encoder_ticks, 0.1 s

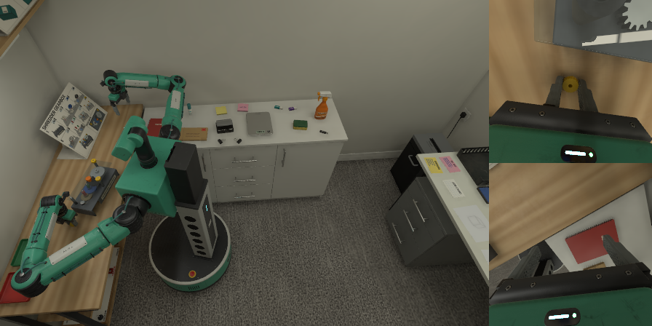R joints 114 79 -90 111 -77 110 -142, 457 -463 214, 1 0 -100, -8 -100 0, 110. L joints 93 56 -98 124 88 -85 -22, 474 235 16, 1 0 -100, -100 0 -1, 27. Torso joints 518. Base. Camera -552 720 1406, 13 -60 -79, -98 -20 0
3350,2948,1027,3308,1175,3305,437,110,3112,2680,934,3454,3050,1085,1799,27,518,0,0,2048

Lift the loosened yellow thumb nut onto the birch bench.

3350,2948,1028,3308,1175,3306,438,110,3109,2680,932,3455,3047,1087,1800,42,518,0,0,2048
